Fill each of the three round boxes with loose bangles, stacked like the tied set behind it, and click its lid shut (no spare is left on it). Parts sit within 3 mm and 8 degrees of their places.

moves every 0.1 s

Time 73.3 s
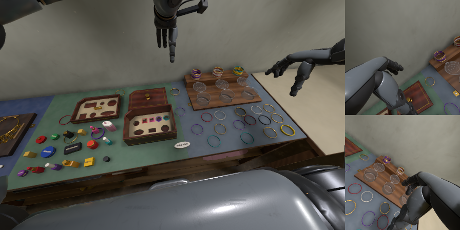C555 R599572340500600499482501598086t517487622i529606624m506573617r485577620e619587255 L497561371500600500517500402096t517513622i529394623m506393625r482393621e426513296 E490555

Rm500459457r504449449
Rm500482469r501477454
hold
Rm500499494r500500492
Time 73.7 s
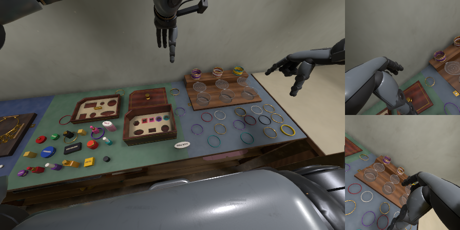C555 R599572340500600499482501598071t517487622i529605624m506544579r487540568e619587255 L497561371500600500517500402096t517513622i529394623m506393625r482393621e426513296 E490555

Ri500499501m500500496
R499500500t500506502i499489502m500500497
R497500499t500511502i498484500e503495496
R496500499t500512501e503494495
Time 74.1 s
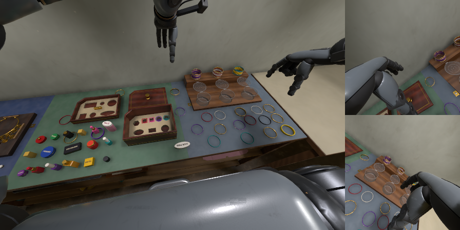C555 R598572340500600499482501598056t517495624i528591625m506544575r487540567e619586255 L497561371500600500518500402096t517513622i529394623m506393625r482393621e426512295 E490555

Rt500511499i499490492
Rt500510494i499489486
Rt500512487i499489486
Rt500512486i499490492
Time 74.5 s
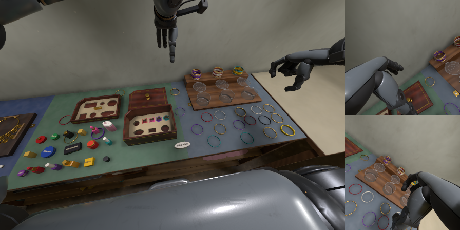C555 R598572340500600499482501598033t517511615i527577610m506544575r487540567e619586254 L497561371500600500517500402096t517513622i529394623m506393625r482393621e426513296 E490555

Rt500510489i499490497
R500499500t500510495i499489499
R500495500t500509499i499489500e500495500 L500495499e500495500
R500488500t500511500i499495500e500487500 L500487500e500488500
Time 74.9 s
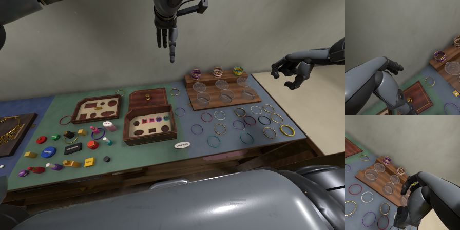C555 R598572340500600499482501598015t517523608i525564609m506544575r487540567e619587254 L497561371500600500517500402096t517513622i529394623m506393625r482393621e426513295 E490555

R500482500i500496500e500481499 L500481500e500482500
R500481499t500507499e500481499 L499482499e500481500
R500486499t500496499i500497499e500486500 L499487499e500486500
Rt501503497i499491496m500500497r500500498 L500494500
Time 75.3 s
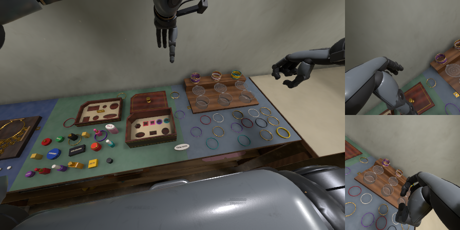C555 R598572340500600499482501598008t517528607i525560608m506544575r487540567e620586254 L496561371500600500518500402096t517513622i529394623m506393625r482393621e426513296 E490555

Rt500501500i500500501m500499500r500501500
hold
Ri500504502m500500501r500500501
Rt500501500
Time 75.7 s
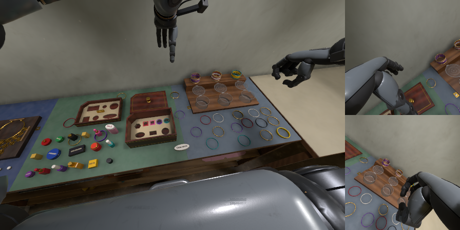C555 R598572340500600499482501598005t517530607i525561609m506543575r487541567e619586254 L497561371500600500517500402096t517513622i529394623m506393625r482393621e426512295 E490555

B500500501
Rt500501500 B497500506
B491500515
B484500526
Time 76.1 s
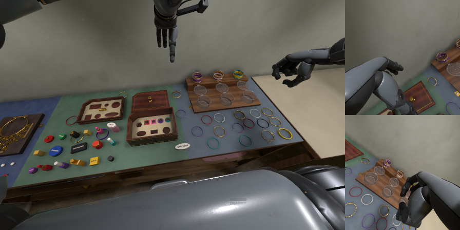C555 R598572339500600499482501598004t517531607i525560609m506544575r487540567e619585253 L497561371500600500517500402096t517513622i529394623m506393625r482393621e427512296 E490555

R498498498 L498498497 B479499537
B474499546
B469498553
L499500500 B464498559
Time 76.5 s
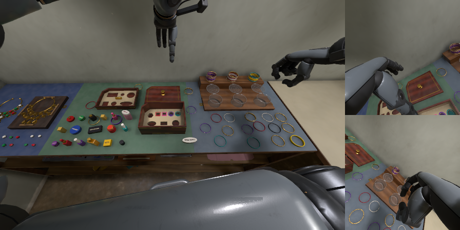C555 R598572340500600499482501598004t517531607i525560609m506544575r487540567e620585253 L496561371500600500518500402096t517513622i529394623m506393625r482393621e428512299 E490555

R500500499 B461498565
L500499498 B457497570
B455497576
L499499498 B454496578
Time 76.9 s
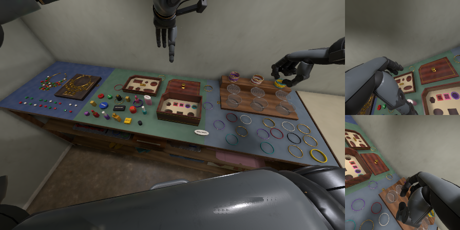C555 R598572340500600499482501598004t517531607i525560609m506544575r487540567e620585253 L496561371500600500517500402096t517513622i529394623m506393625r482393621e428512300 E490555

R500499500 B452496579
B452496579
R501500499 B453496577
B454496575
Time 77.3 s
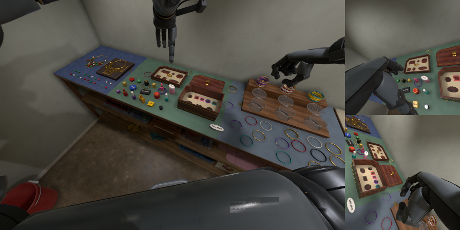C555 R598572340500600499482501598004t517531607i525560609m506544575r487540567e620585253 L496561371500600500517500402096t517513622i529394623m506393625r482393621e428512300 E490555

B456497572
B459497566
B463497561
B467498555
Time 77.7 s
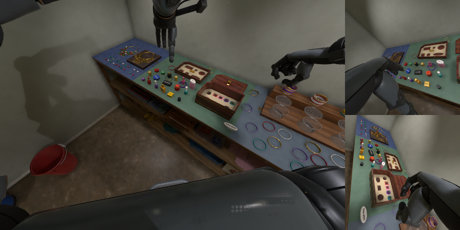C555 R598572340500600499482501598004t517531607i525560609m506544575r487540567e620585254 L496561371500600500517500402096t517513622i529394623m506393625r482393621e427513299 E490555

B472498546
R501500501 B476499537
L502500501 B482499529
R502501500 B488499519
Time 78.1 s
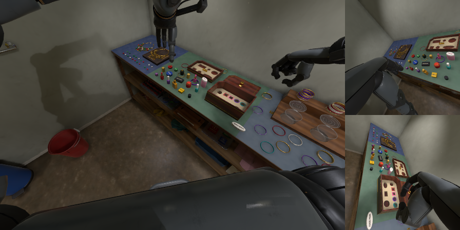C555 R598572340500600500482500598004t517531607i525560609m506544575r487540567e620585255 L496561371500600500517500402096t517513622i529394623m506393625r482393621e426513297 E490555

B495499511
R501501501 L501502502 B500499508
B506499514
L500501502 B512500528
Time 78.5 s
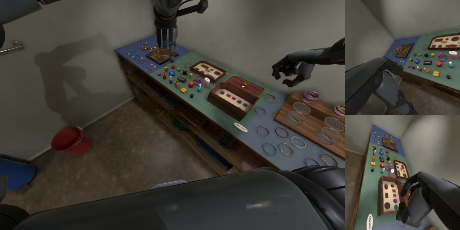C555 R598572340500600500482500598004t517531607i525560609m506544575r487540567e619586253 L497561371500600500517500402096t517513622i529394623m506393625r482393621e426513296 E490555

R498500502 L497500502 B518500543
R496500503 B522501555
B526501564
B530502572
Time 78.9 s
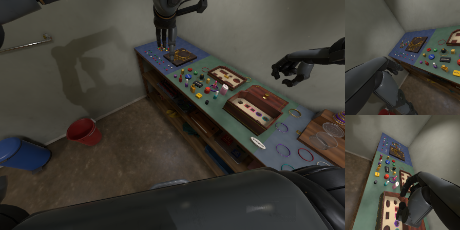C555 R598572340500600499482500598004t517531607i525560609m506544575r487540567e620585250 L496561371500600500518500402096t517513622i529394623m506393625r482393621e428512296 E490555

L499500500 B533502578
R499500501 B535503582
L498500500 B535503582
B535503581
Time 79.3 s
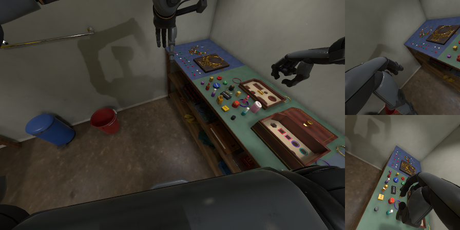C555 R598572340500600499482501598004t517531607i525560609m506544575r487540567e621585249 L496561371500600500518500402096t517513622i529394623m506393625r482393621e428512295 E490555

B534503577
B532503573
B529503566
B525502555
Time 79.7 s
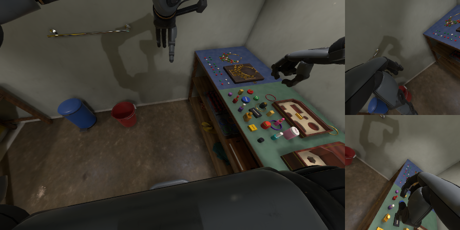C555 R598572340500600499482501598004t517531607i525560609m506544575r487540567e621585250 L496561371500600500517500402096t517513622i529394623m506393625r482393621e428512295 E490555

R500499498 B520502543
L502499498 B515502532
R502499497 B510501520
R502499497
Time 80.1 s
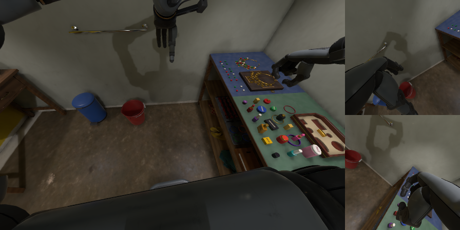C555 R598572340500600499482501598004t517531607i525560609m506544575r487540567e620585253 L496561371500600500517500402096t517513622i529394623m506393625r482393621e427513295 E490555

R502500497 L502499498
hold
hold
hold
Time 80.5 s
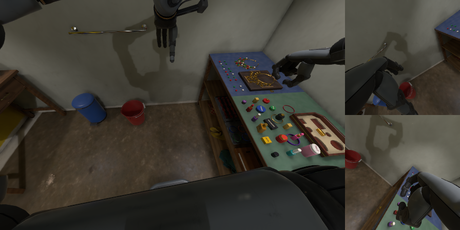C555 R598572340500600499482500598004t517531607i525560609m506544575r487540567e619586254 L496561371500600500517500402096t517513622i529394623m506393625r482393621e426513296 E490555

hold
hold
hold
hold
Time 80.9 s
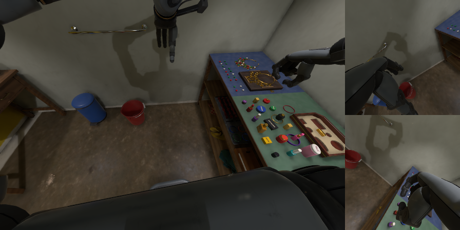C555 R598572340500600499482501598004t517531607i525560609m506544575r487540567e619586254 L496561371500600500517500402096t517513622i529394623m506393625r482393621e426513296 E490555

B500500500 E492498
E469492
E436483
E404474
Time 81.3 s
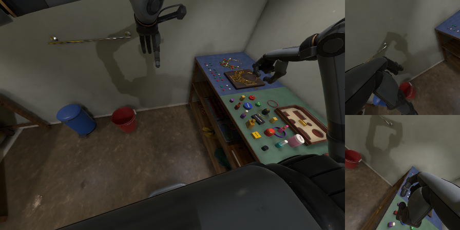C552 R580573353500600499467501594004t517531607i525560609m506544575r487540567e615586272 L475562368500600500533500406096t517513622i529394623m506393625r482393621e418513282 E481553

E383468
E378467
E390470
E418478
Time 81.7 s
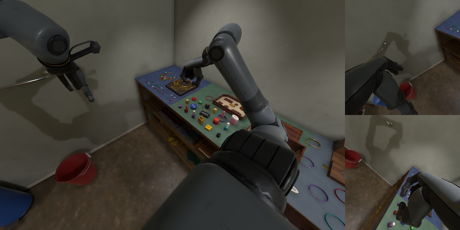C545 R513575376500600499426501567004t517531607i525560609m506544575r487540567e582588321 L413564338500600500574500433096t517513622i529394623m506393625r482393621e405515235 E452545

hold
hold
hold
hold
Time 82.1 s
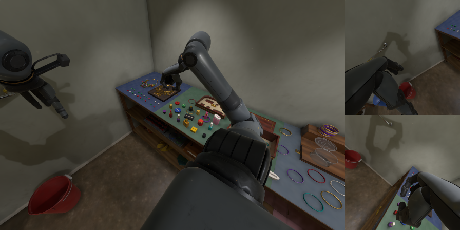C543 R497575376500600499418501558004t517531607i525560609m506544575r487540567e572589329 L402564327500600500581500442096t517513622i529394623m506393625r482393621e405516224 E446543

hold
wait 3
R501499504499502501500
R503499512499507502500
R506498521498512504500e494504503
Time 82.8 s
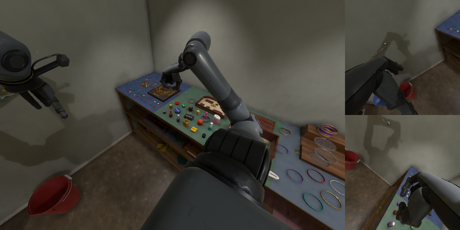C543 R497575378499600498421500562004t517531607i525560609m506544575r487540567e572589330 L402564327500600500581500442096t517513622i529394623m506393625r482393621e405516224 E446543

R510499530496517506500e489507505
R513500539494522507500e487507506
R517503545493527508500e485506507
R521506550492532509500e483508507
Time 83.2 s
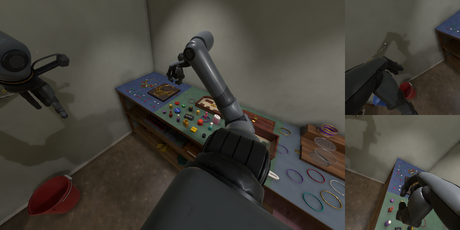C543 R502575394487599492445500583004t517531607i525560609m506544575r487540567e566592332 L402564327500600500581500442096t517513622i529394623m506393625r482393621e405516224 E446543

R525512553490535510500e480508509
R527518554489538509500e477507510
R528525553488540508500e474506510
R528532550487542507500e472505511
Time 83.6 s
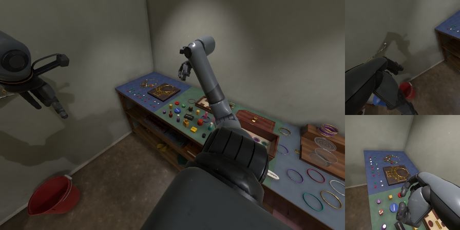C543 R513583417468594487497513599004t517531607i525560609m506544575r487540567e556595337 L402564327500600500581500442096t517513622i529394623m506393625r482393621e405516224 E446543

R527539544486543505500e470504511
R525543538486542502500e469503511
R521545530486541499500e468500511
R516546522487540496500e467499510
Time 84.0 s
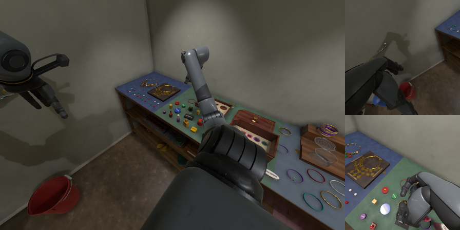C543 R523601434457590490553534578004t517532607i525560609m506544575r487540567e543595341 L402564327500600500581500442096t517513622i529394623m506393625r482393621e405516224 E446543

R512544515489537493500e467497509
R508541508490534490500e468495508
R505535503491531488500e469493507
R502528499493527486500e470492506
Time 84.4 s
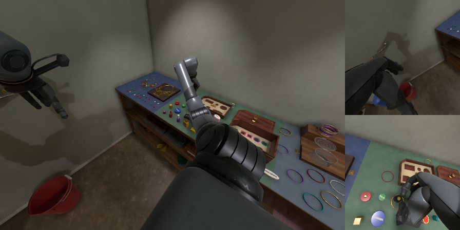C543 R527618438466594496587533535004t517532607i525560609m506544575r487540567e529593345 L402564327500600500581500442096t517513622i529394623m506393625r482393621e405516224 E446543

R499522497495523485500e472491505
R497517496497519485500e475491504
R496511495499515486500e479492503
R496507495500512487500e482493502
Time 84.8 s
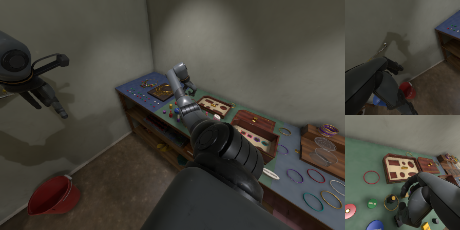C543 R527626436487599499599513507004t517532607i525560609m506544575r487540567e518589347 L402564327500600500581500442096t517513622i529394623m506393625r482393621e405516224 E446543

R496504496500509489500e486493502
R497502497500506492500e489494502
R498501498500504495500
hold
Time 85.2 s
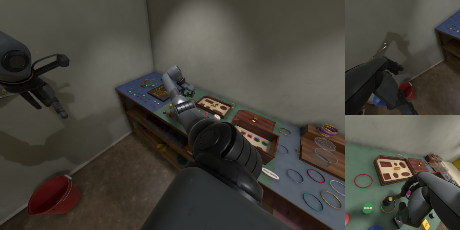C543 R526627435499600500600501496004t517532607i525560609m506544575r487540567e513586347 L402564327500600500581500442096t517513622i529394623m506393625r482393621e405516224 E446543

R500500499
R500499499500500500500
hold
hold
R501507495502501501500
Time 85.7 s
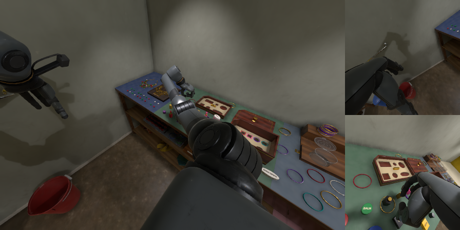C543 R526627435500600500600500496004t517532607i525560609m506544575r487540567e513586347 L402564327500600500581500442096t517513622i529394623m506393625r482393621e405516224 E446543

R503515489503501501500
R505524485504502502500
R505530485506502503500
R504534489505502503500
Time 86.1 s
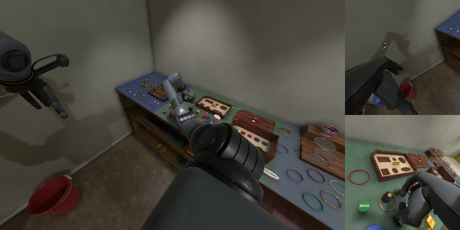C543 R527637430497600507600504494004t517532607i525560609m506544575r487540567e517599340 L402564327500600500581500442096t517513622i529394623m506393625r482393621e405516224 E446543

R502535493504502502500
R500531498
R500527500501500501500
R500520500
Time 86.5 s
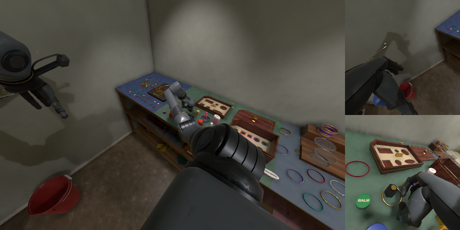C543 R528651428494599511599507492004t517532607i525560609m506544575r487540567e518604336 L402565327500600500581500442096t517513622i529394623m506393625r482393621e405516224 E446543

R500515499
R500507500
hold
hold
hold
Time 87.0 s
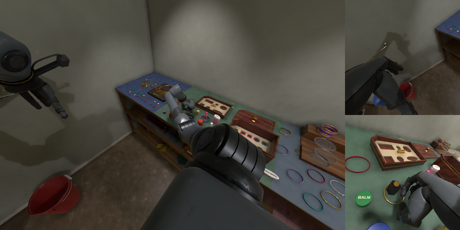C543 R528655428494599511599507492004t517532607i525560609m506544575r487540567e518604336 L402564327500600500581500442096t517513622i529394623m506393625r482393621e405516224 E446543

hold
R500501499
R499509500
R499517501
R499517501
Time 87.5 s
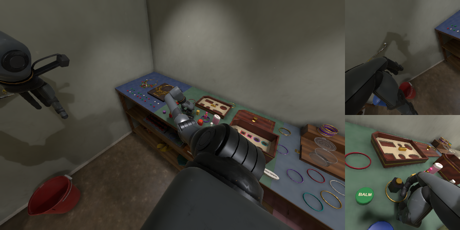C543 R528660428494599510599507492004t517532607i525560609m506544575r487540567e517604336 L402564327500600500581500442096t517513622i529394623m506393625r482393621e405516224 E446543

R500515500
R500510500
R500506500t500502500i500497500
Rt500505500i500496500
